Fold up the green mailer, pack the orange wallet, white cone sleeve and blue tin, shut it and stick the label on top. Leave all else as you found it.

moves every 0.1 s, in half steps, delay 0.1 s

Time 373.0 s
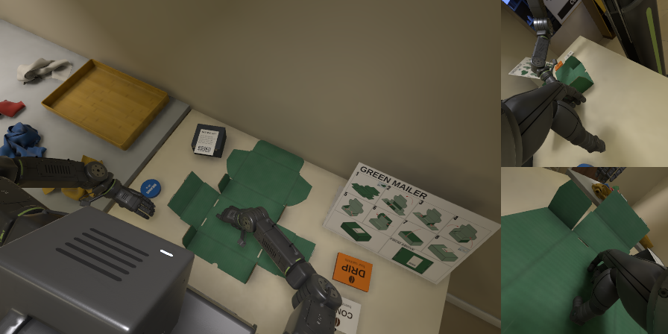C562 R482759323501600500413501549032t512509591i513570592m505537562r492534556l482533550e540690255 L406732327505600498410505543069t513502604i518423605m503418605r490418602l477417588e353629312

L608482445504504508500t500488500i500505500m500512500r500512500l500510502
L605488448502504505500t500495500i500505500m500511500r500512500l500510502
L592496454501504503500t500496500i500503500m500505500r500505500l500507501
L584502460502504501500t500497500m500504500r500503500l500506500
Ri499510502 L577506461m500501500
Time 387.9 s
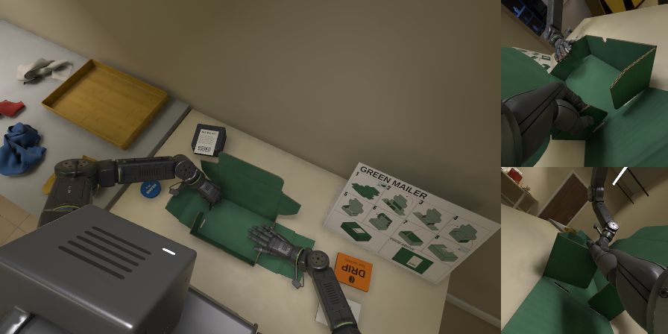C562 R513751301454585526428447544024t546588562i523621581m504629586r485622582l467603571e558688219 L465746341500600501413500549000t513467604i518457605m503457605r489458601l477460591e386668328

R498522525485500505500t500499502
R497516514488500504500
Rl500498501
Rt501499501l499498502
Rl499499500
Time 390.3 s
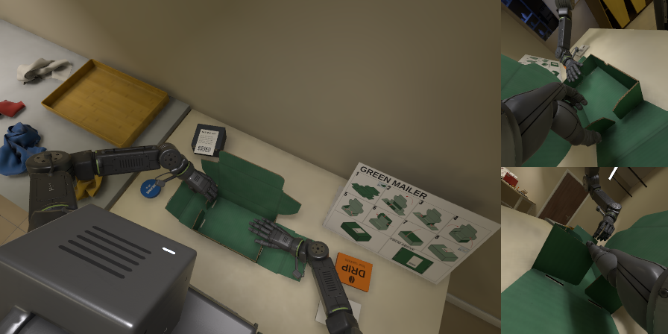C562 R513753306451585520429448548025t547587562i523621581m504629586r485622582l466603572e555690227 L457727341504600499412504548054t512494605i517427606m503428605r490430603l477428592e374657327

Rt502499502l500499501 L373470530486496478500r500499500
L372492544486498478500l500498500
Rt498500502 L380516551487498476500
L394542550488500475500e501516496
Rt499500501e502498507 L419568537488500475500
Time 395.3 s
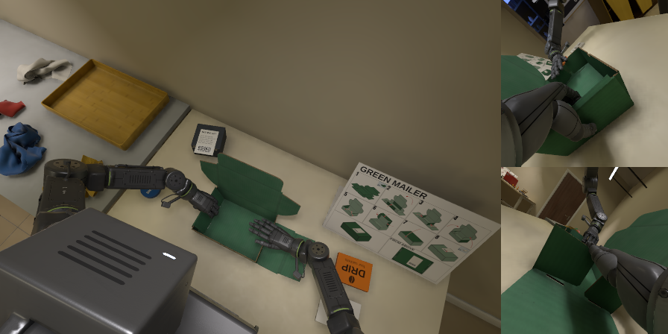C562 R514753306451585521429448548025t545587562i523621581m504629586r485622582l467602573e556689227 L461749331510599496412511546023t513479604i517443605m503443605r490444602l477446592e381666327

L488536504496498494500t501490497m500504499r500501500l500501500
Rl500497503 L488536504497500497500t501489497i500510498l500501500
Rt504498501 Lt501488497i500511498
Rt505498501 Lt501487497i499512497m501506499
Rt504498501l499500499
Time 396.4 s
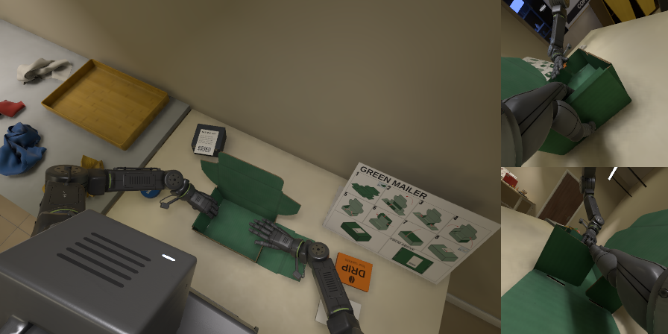C562 R514753306451585520430448548025t547587562i523621581m504629586r485622582l466602572e556689227 L460752331515599494412516546022t513476603i518442605m503441604r490441602l477444592e380669324

Rt499499502
Rt502499502l501500500 Lt502480493i499518495m501509498
Lt503479493
Rt501499502l500501500 Lt503478492i500519495
Rt499499502 L492524504499498502500t503477491i500519494
Rt498499502 L492528504t503476490i500520493m500510497
Rt499499502 L490532503497498501500
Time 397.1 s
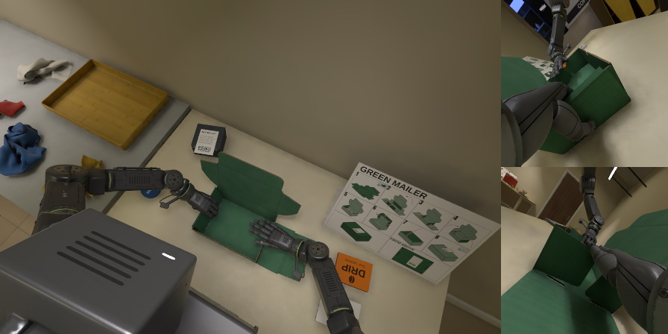C562 R514753306451585520430448548025t546587563i523621581m504629586r485622582l467604570e556689227 L460752332515599494412516545020t513474602i517442605m504442604r489442602l477444592e380668324

Rl499499501 L491534501t503475489i500521493r500504499
Rt499499501 L491536501
Rt500499501 L491540501499500502500
Rl500499501 L491542501
Rt502499501l500499502 L491544501
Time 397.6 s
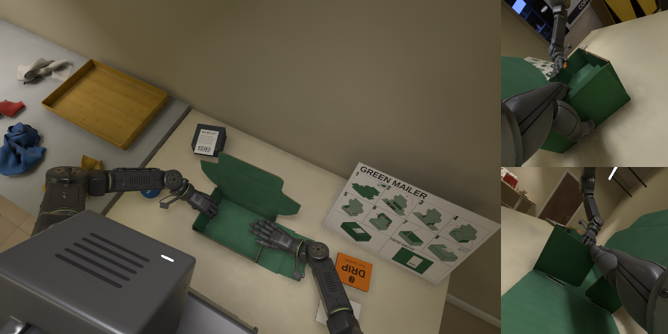C562 R514753306451585520430448548025t543588563i523621581m504629586r485622582l466604571e556689227 L460752332516599493412517545018t513473602i519442605m503442604r489442601l477444592e381669324

Rt503499500
R501502504 L501502504500500500500
Rl501499501
Rl501498502
Rt503499499
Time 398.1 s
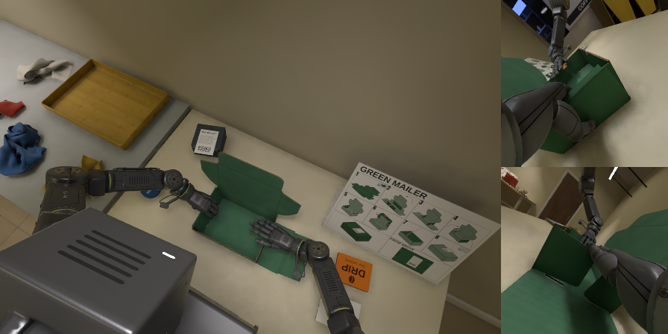C562 R514753306451585520429448548025t545587563i523621581m504629586r485622582l467604571e556689227 L460752332517598493413518546019t514474602i520443605m503442604r489442602l477444592e380669324

Rt501500499l499499501
L500500500500500500500
hold
Rt498501501l499500499
Rl499500499
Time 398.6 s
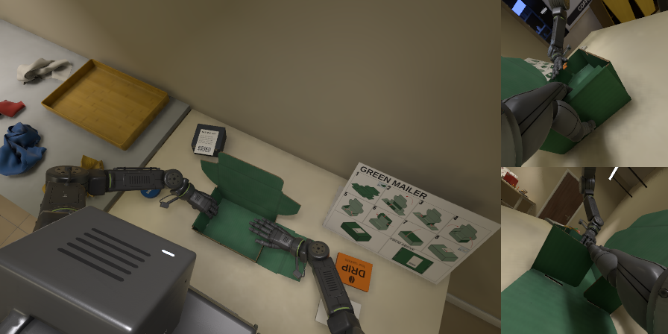C562 R514753307451585520429448548025t546587562i523621581m504629586r485622582l467602573e556689227 L460752332516598493413518546019t514474602i520443605m503443604r489443602l477444592e380669324

Rt496501501l499500499 L500500500500500500500
Rt501500500l498500498 Lt502474488i497519493
Rl498500498
Rl498501497
Rt501500500l499501497 L501500498500500500500
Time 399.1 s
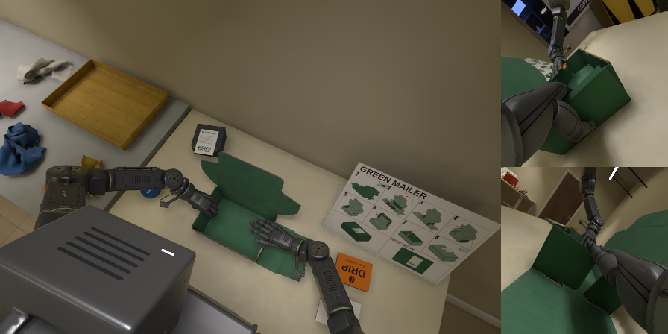C562 R514753307451585520429448548025t546588563i523621581m504629586r485622582l466602573e556689227 L460752332516598493413518546019t513475602i517443605m503443604r489443602l477444592e380669324

Rt501500500l499502496
Rl499502495
Rt499500500l499502495
Rt499500500l499502495
R499502497l499502495
R498500499t501500500l499502495
Rt501500500l499502495
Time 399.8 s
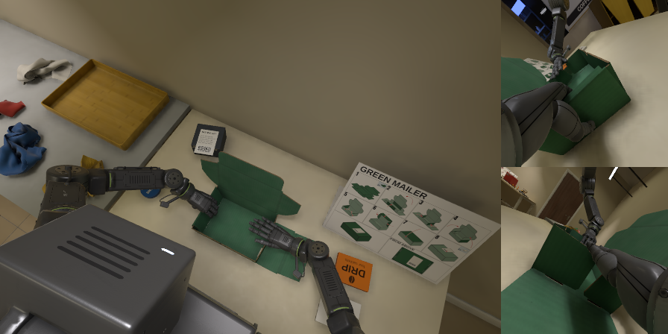C562 R514753307451585520429448548025t545588563i523621581m504629586r485622582l466606569e556689227 L460752332516598493413517547019t513475602i517443605m503443604r489443602l476444592e381669324

Rt501500500l499502495
R499500497l499502495 L498500499501498504500
Rt501500500l499502495 L495502502503496510500
Rt499500500l500501496 L493500502504496512500
Rl500501496 L493498502506496513500t503471487i500521493m501511497
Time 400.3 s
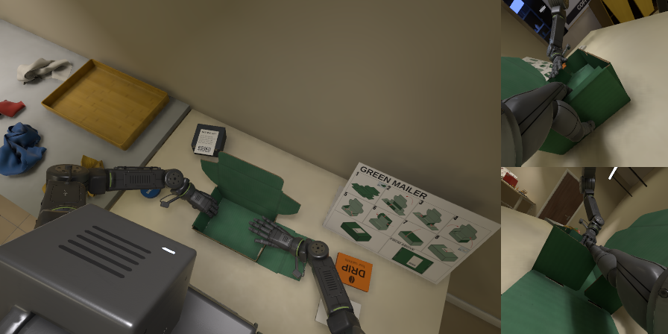C562 R513753307451585520429448548025t547587563i523621581m504629586r485622582l465608565e556689227 L460752332514599493413515546019t513474602i517443605m503443604r489443602l476445592e381669325

Rt497501500l500501497 L494502498502496507500
Rt499500500l500501497 L496508499498498499500
Rt501500500l500500497 L496516499496500494500t503473488i499519494m500510497l500502500
L496520499496500492500t503476490i499517495m500509498r500501500
Rt501500500l500498501 L496520499496500492500t502478491i499515495m500508498
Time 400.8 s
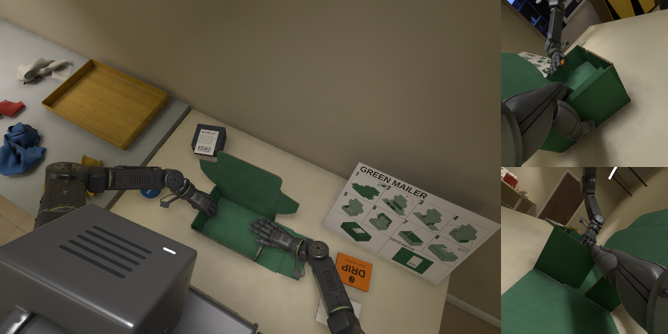C562 R514753306451585519429448548025t546588563i523621581m504629586r485622582l465608564e556689227 L459752333511599494411512544017t512474603i519445605m504444604r489444601l477445592e380668325

Rl501497505 Lt502481493i498516495r501502500l501503499
Rt501500500l501497506 Lt502483494i498515495
Rl501498505 Lt502484495m500507498
Rt501499500 Ll500502500
Rl500498503 Li499514496l500501500
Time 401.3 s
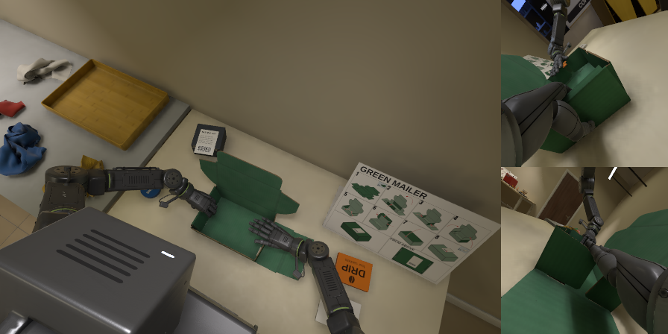C562 R513753306451585519430448548025t548587562i523621581m504629586r485622582l466605569e556689227 L459752333515599493412516544017t513474602i518445605m503445604r490444602l477446592e380669324

Rt499500500 Lt502482494i499515495
Rl500498502 Lt503480493i499516495m501508498r500502500l500502500
Rt502499500 Lt504473488i499520492m501510497r500503499
Rt502499500 Lt504472488i499521492r500504499
Lm500510497l501503499
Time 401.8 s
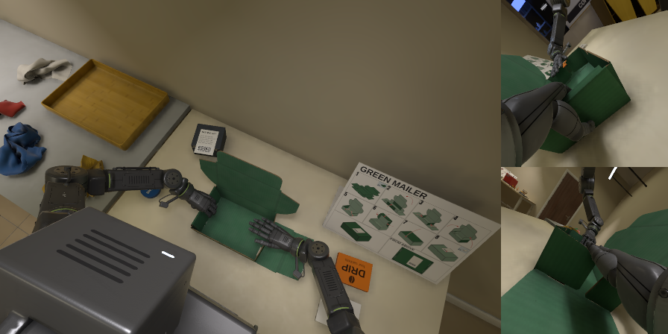C562 R514753306451585519430448548025t546587562i523621581m504629586r485622582l466603572e556689227 L459752333515599493412516544016t513474602i517446605m504445604r490444602l476446592e380669324

Rt503499500 Lt504472488
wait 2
L499518497
L499522497
Rl500501500 L499526497
Rt500500501 L496530499
L496532499
